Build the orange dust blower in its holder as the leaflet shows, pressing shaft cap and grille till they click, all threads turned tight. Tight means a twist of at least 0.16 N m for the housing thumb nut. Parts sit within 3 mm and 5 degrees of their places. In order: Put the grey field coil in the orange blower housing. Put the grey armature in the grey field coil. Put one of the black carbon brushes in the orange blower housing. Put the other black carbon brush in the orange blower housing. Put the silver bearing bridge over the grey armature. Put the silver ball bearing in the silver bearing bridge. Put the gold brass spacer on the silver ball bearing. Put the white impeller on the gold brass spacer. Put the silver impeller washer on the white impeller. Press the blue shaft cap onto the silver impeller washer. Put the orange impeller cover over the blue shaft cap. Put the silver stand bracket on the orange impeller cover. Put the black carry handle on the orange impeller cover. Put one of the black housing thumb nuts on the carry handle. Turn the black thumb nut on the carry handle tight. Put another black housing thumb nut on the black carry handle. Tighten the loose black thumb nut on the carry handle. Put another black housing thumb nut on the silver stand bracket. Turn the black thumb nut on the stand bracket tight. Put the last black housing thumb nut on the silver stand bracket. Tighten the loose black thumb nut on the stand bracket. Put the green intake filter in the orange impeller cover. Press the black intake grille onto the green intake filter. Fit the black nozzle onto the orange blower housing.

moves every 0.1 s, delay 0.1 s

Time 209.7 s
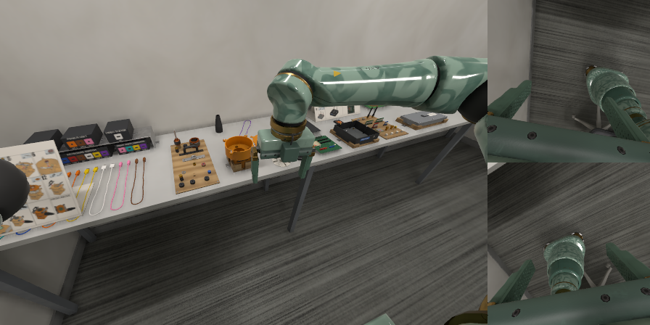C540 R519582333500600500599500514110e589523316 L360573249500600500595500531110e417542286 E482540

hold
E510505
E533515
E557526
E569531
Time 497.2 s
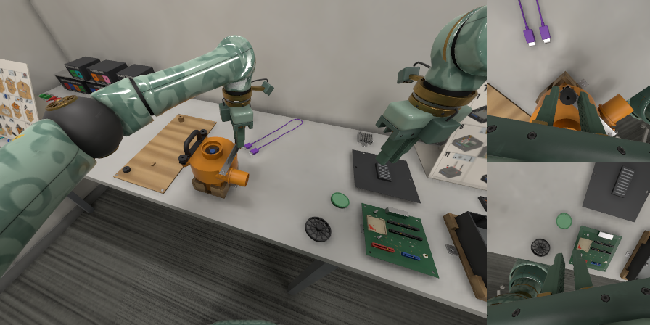C548 R572572317501600501599498517014e624523268 L494591351500600501541500409029e437542307 E500548

L499500500500445500500
L500499500500445500500
L500499500500445500500
L500499499500445500500
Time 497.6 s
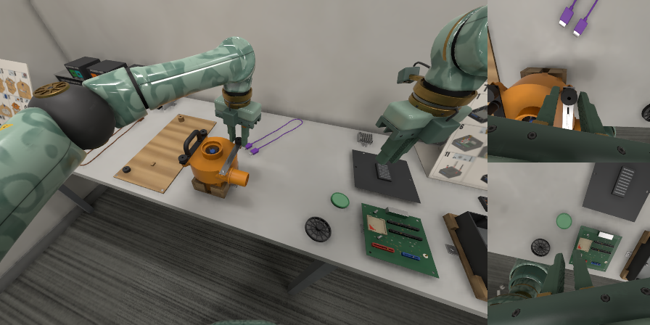C548 R572572317501600501599498517014e624523268 L494591351499600500594501467029e437537307 E500548

L500498500500446500500
L500498500500446500500
L500499499500449500500
L500499499500467500500
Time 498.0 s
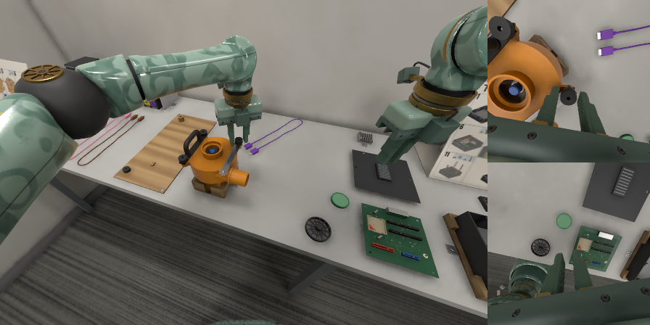C548 R572572317501600501599498517014e624523268 L494591351499600500589501545029e438532306 E500548

L500499499500491499484
L500500500500520500500
L500500499500543500500
L500500499500553500500
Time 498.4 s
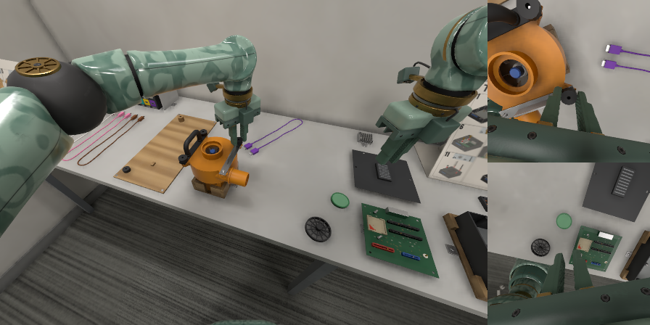C548 R572572317501600501599498517014e624523268 L494591351499600500590501544023e437533307 E500548

L500501499500555500500
L500501499500556500500
L500501499500556500500
L500501499499556500500
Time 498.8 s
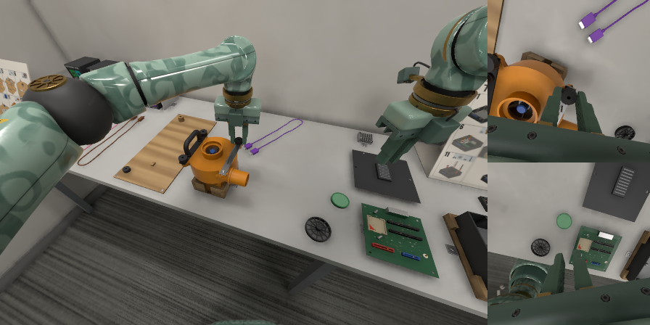C548 R572572317501600501599498517014e624523268 L494591351499600501593501464023e437539307 E500548

L500501499499556500500
L500501499499556500500
L500502498499553500500
L500502498499534500500
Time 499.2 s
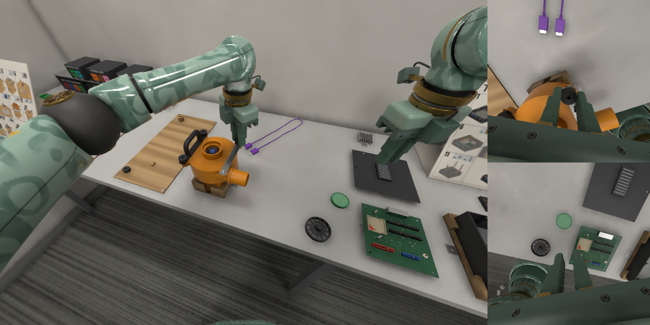C548 R572572317501600501599498517014e624523268 L494590352500600501537501407023e437544307 E500548

L500502498499510500510
L500501499499481500506
L500500499500457500500
L500499500500447500500
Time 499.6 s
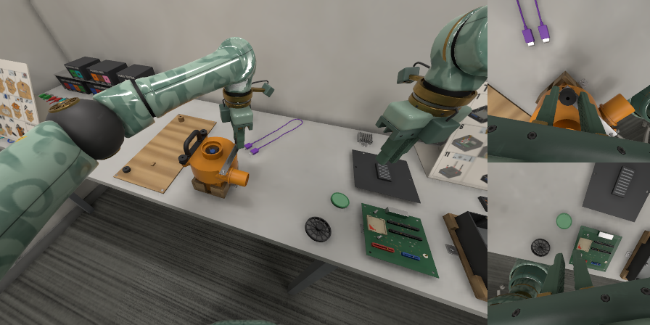C548 R572572317501600501599498517014e624523268 L494591351500600500539500408029e437543307 E500548

L499499500500445500500
L500498500501445500500
L500499499501444500500
L500499499500444499500
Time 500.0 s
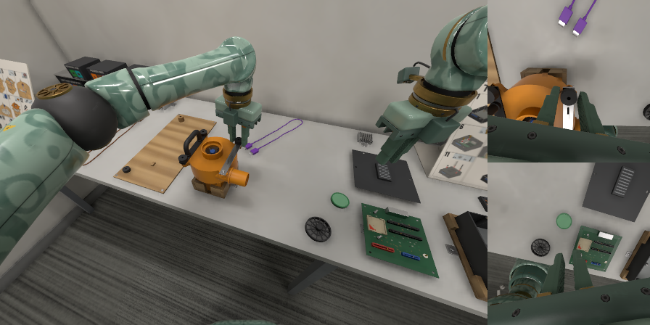C548 R572572317501600501599498517014e624523268 L494591351499600501594501466029e437537307 E500548

L500499500500445499500
L500499500500446500500
L500498500500449500500
L500498499500466500500
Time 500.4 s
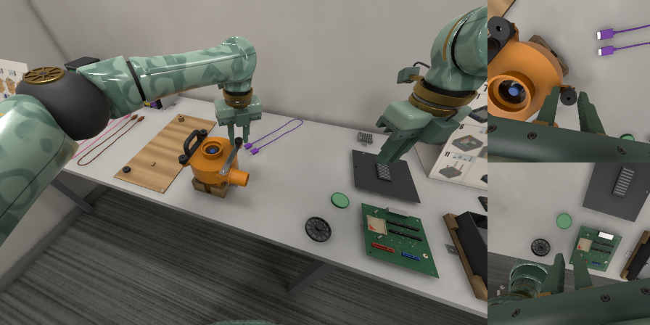C548 R572572317501600501599498517014e624523268 L494591351499600500589501545029e438532306 E500548

L500499499500491500485
L500500499500520500500
L500500499500543500500
L500500499500554500500
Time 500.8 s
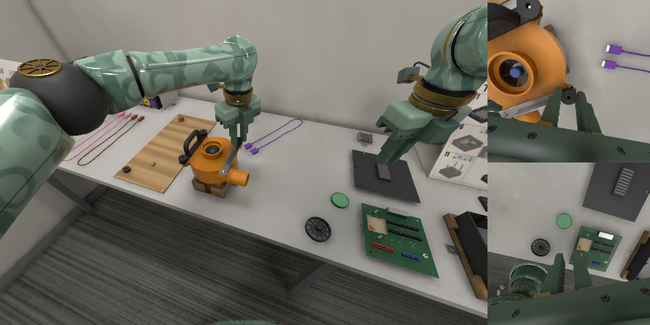C548 R572572317501600501599498517014e624523268 L494591351499600500590501544022e437534307 E500548

L500501499500555500500
L500501499500555500500
L500501499499555500500
L500501499499555500500
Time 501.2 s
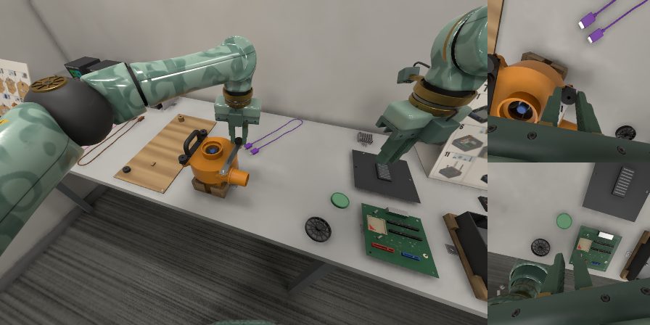C548 R572572317501600501599498517014e624523268 L494591351499600501593501464022e437539307 E500548

L500501499499556500500
L500501499499556499500
L500502499499552499500
L500502498500533500500
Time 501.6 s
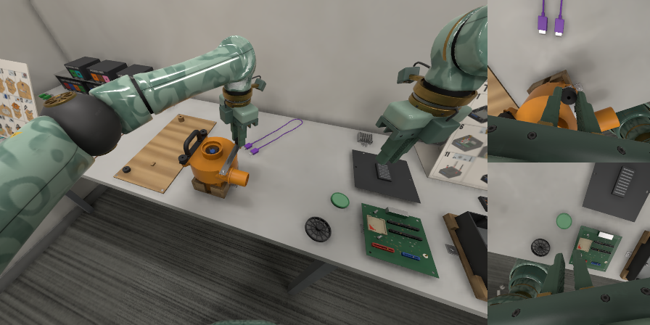C548 R572572317501600501599498517014e624523268 L494591352500600500537500407022e437544307 E500548

L500501498500510500510
L500501499500480500507
L500501499500456500500
L500499499500447500500
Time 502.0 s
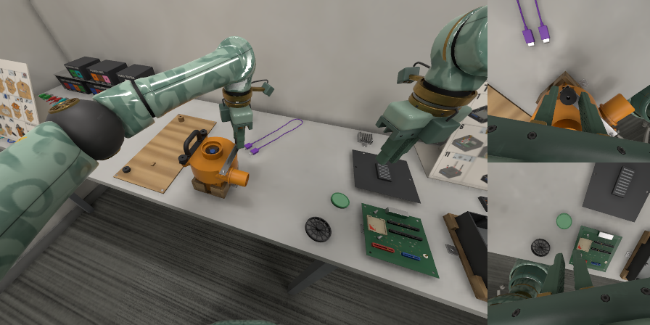C548 R572572317501600501599498517014e624523268 L494591351500600500539500408029e437543307 E500548

L500499499500445500500
L500499500500445500500
L500499500500444500500
L500498500501445500500
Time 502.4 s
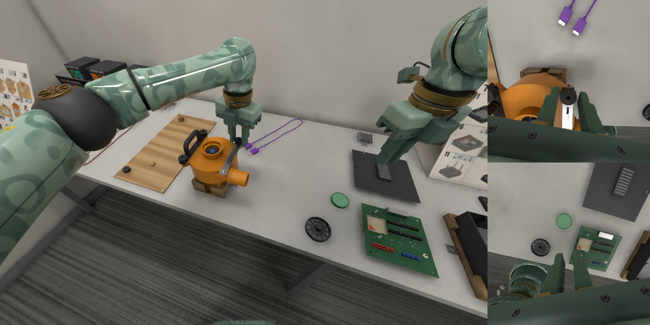C548 R572572317501600501599498517014e624523268 L494591351499600500594501466029e437538307 E500548

L500499500501444500500
L500499499500446499500
L500499500500449499500e501486499
L499499500500467500500
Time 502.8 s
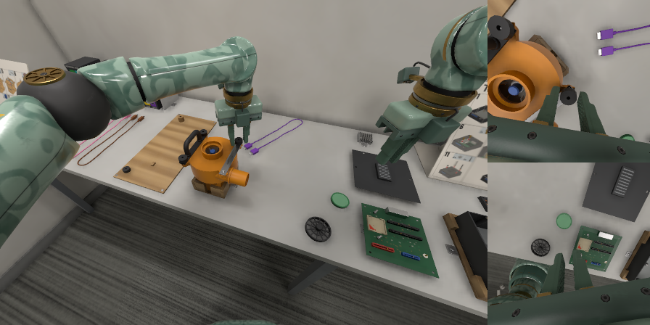C548 R572572317501600501599498517014e624523268 L494591351499600500589501545029e437532307 E500548

L500499499500490500484
L500499499500520500500
L500500499500543500500
L500500499500554500500
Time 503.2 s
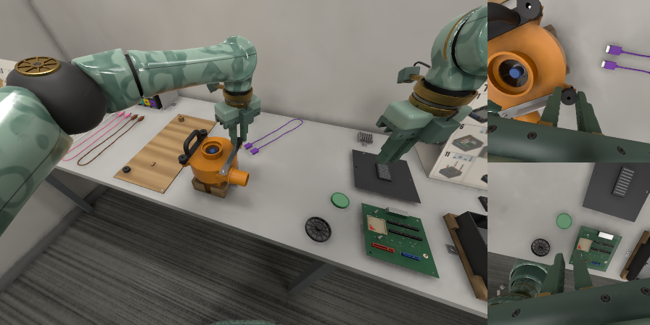C548 R572572317501600501599498517014e624523267 L494591351499600500590501543022e437533307 E500548

L500500499500555500500
L500500499499555500500
L500500499499556500500
L500500499500555500500
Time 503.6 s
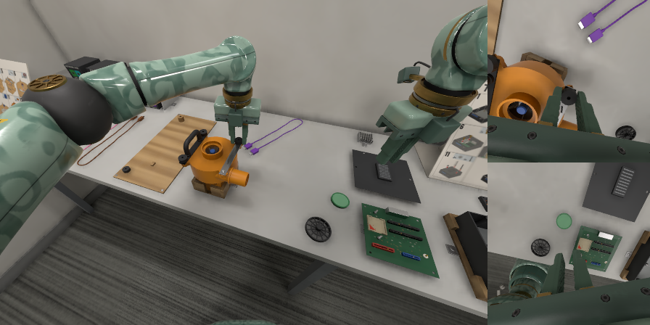C548 R572572317501600501599498517014e624523267 L494591351499600500593501463022e437539307 E500548

L500501498500554500500
L500501498499555500500
L500501498499552500500
L500501498499533500500
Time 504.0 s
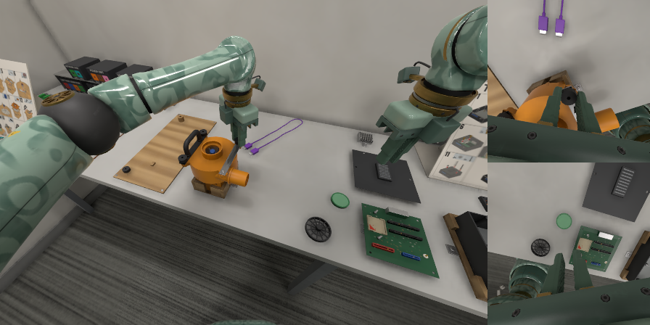C548 R572572317501600501599498517014e624523267 L494591351500600501537501407022e437544307 E500548

L500501498499512500500
hold
hold
L500499499500500500500
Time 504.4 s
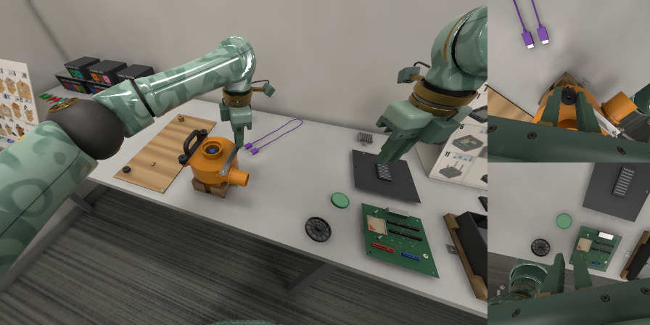C548 R572572317501600501599498517014e624523267 L494591351500600501518501402022e437545307 E500548

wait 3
L500500499499476500510
L500500499500454500507
L500500499500445500500
L499500499500445500500
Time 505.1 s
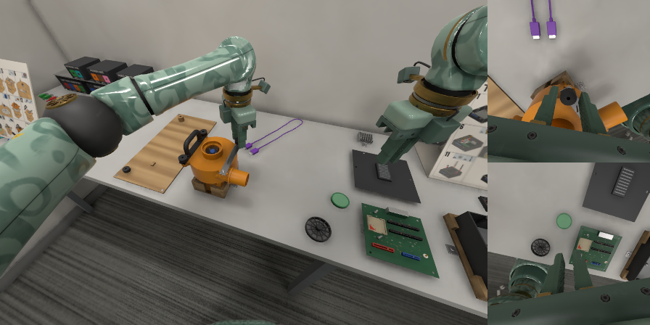C548 R572572317501600501599498517014e624523268 L494591351500600501557501418029e437541307 E500548

L499499500500445500500
L500499500500446500500
L500499499500445499500
L500498499501445500500
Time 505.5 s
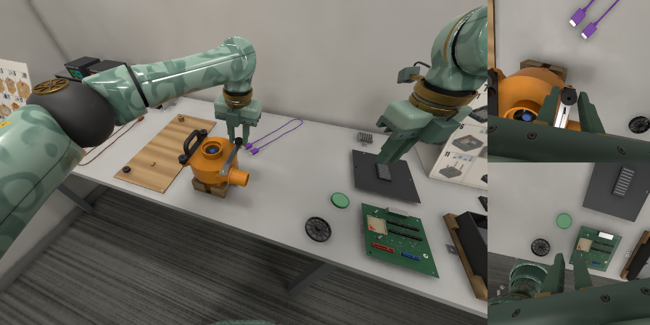C548 R572572317501600501599498517014e624523268 L494591351499600500599501486029e437536307 E500548

L500499500500445500500
L501499500500448500500
L500499500500467500500
L500499499500491500484
